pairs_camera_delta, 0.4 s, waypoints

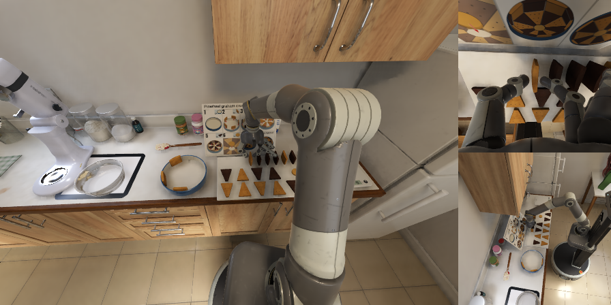R 118 9 837, 5 68 73, 100 -7 -1, 21, tips 0 -23 176, 30 125 157, 0 21 178, -30 125 157. Base. Head 11 47. Camera 695, 0 -68 -73

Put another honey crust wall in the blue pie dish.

position x=+0 y=+4 z=+5 rotation rx=+0.1 ry=+0.0 rz=+0.0 grip=-1 thumb thumb_x=+0 thumb_y=+0 thumb_z=+0 index index_x=+0 index_y=+0 index_z=+1 middle middle_x=+0 middle_y=+0 middle_z=+0 ring ring_x=+0 ring_y=-1 ring_z=+0 | base forward=+0 left=+0 turn_left=+0.1 | head pan=-0.9 tilt=-0.4
